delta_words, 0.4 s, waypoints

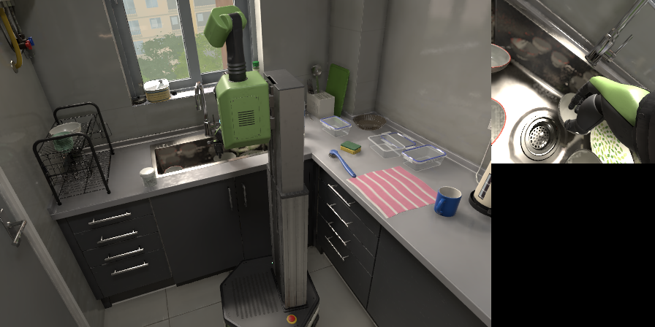R -244 938 1711, -3 100 8, -31 -8 95, 23, tips 15 28 125, 21 65 125, 4 66 126, -12 67 121. Base. Camera 1710, -4 51 86, 100 8 0

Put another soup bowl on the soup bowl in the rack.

R right 24 down 31 away 11 cw 7 close 1t500500500i500501500m500500500r500500500 B500500500
